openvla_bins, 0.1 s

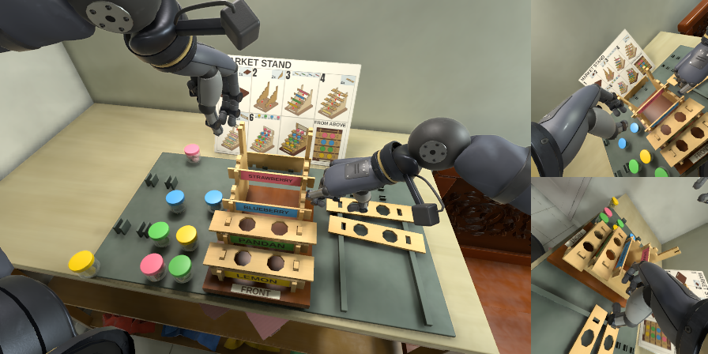R 142 64 530, 4 57 82, -98 -13 13, 26, tips 16 19 107, 16 76 107, 6 44 74, -10 39 67, -21 39 59. L -67 -85 407, 0 69 72, -37 67 -64, 13, tips 14 -33 124, 24 -61 125, 6 -61 125, -10 -40 66, -22 -39 59. Base. Head 22 46. Camera 1373, 0 -69 -72

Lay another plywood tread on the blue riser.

144 132 135 130 130 131 69 128 128 128 128 128 128 128 128 128 128 128 128 128 128 128 128 128 128 128 128 128 35 128 128 128 128 128 128 128 128 128 128 128 128 128 128 128 128 128 128 128 128
